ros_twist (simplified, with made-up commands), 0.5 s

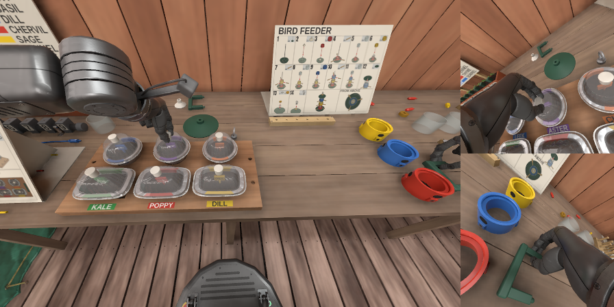R 421 -667 15, 0 0 -100, 100 -4 0, 9, tips 16 36 123, 23 60 125, 7 61 124, -10 42 56, -22 42 51. L 480 148 106, 1 0 -100, -98 -18 -1, 9, tips 15 -34 124, 24 -58 126, 6 -59 125, -10 -43 56, -22 -42 51. Base. Camera 176 -6 393, 63 -3 -77, -4 -100 1

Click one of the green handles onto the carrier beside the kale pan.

right_twist: {linear: {x: 0.000, y: 0.000, z: 0.000}, angular: {x: 0.00, y: 0.00, z: 0.00}}
right_gripper: {position: 0.000}
right_thumb: {thumb_x: 0.000, thumb_y: 0.000, thumb_z: 0.000}
right_index: {index_x: 0.000, index_y: 0.000, index_z: 0.000}
right_middle: {middle_x: 0.000, middle_y: 0.000, middle_z: 0.000}
right_ring: {ring_x: 0.000, ring_y: 0.000, ring_z: 0.000}
right_little: {little_x: 0.000, little_y: 0.000, little_z: 0.000}
left_twist: {linear: {x: -0.002, y: 0.002, z: -0.006}, angular: {x: -0.02, y: -0.02, z: 0.02}}
left_gripper: {position: 0.000}
left_thumb: {thumb_x: 0.000, thumb_y: 0.000, thumb_z: 0.000}
left_index: {index_x: 0.000, index_y: 0.000, index_z: 0.000}
left_middle: {middle_x: 0.000, middle_y: 0.000, middle_z: 0.000}
left_ring: {ring_x: 0.000, ring_y: 0.000, ring_z: 0.000}
left_little: {little_x: 0.000, little_y: 0.000, little_z: 0.000}
cmd_vel: {linear: {x: 0.000, y: 0.000}, angular: {z: 0.000}}
